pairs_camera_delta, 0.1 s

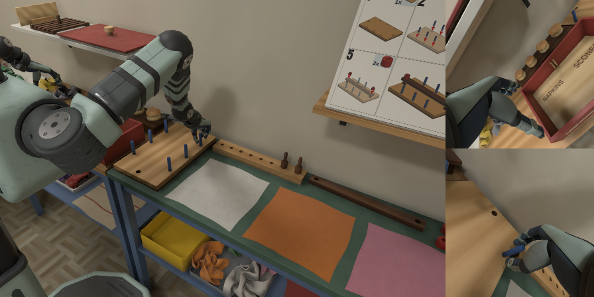R -84 -40 1140, 1 78 63, 55 -52 65, 28, tips 13 19 104, 20 59 106, 5 60 105, -8 34 55. L -657 -226 1135, -2 82 58, -55 48 -69, 81, tips 13 10 103, 18 -89 104, 3 -89 105, -11 -90 102. Base. Camera 694, 2 -81 -58

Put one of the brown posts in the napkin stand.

R: position x=+0 y=-8 z=-5 grip=+1 thumb thumb_x=+0 thumb_y=-1 thumb_z=+0 index index_x=+0 index_y=+0 index_z=+0 middle middle_x=+0 middle_y=+0 middle_z=+0 ring ring_x=+0 ring_y=+0 ring_z=+0 | L: position x=+0 y=+0 z=+0
